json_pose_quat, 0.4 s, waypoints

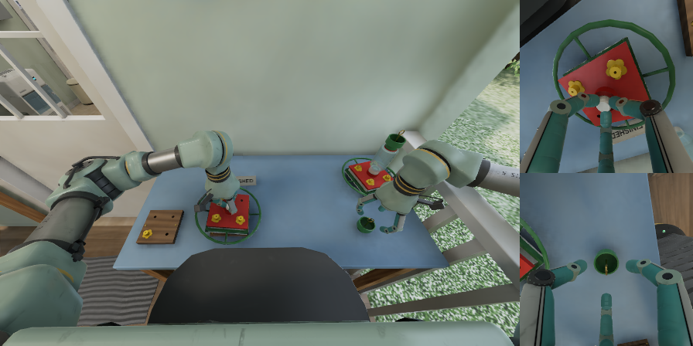R 361 -368 93, 0 0 -100, -63 78 0, 65, tips 0 -40 147, 35 20 147, -35 20 147. L 402 96 102, 1 -2 -100, -2 100 -2, 16, tips 0 13 144, 16 -11 145, -14 -9 145. Base. Camera 101 -4 598, 66 -1 -75, -1 -100 0
{"right": {"position": [0.361, -0.368, 0.093], "rotation": [0.000, -0.331, 0.944, 0.002], "gripper": 0.065, "thumb": [0.000, -0.040, 0.147], "index": [0.035, 0.020, 0.147], "middle": [-0.035, 0.020, 0.147]}, "left": {"position": [0.402, 0.096, 0.102], "rotation": [0.003, -0.008, 1.000, -0.008], "gripper": 0.016, "thumb": [0.000, 0.013, 0.144], "index": [0.016, -0.011, 0.145], "middle": [-0.014, -0.009, 0.145]}, "base": [0.000, 0.000, 0.000]}

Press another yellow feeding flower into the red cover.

{"right": {"position": [0.362, -0.368, 0.093], "thumb": [0.000, -0.041, 0.147], "middle": [-0.035, 0.021, 0.147]}, "left": {"gripper": 0.014, "thumb": [0.000, 0.014, 0.144]}}
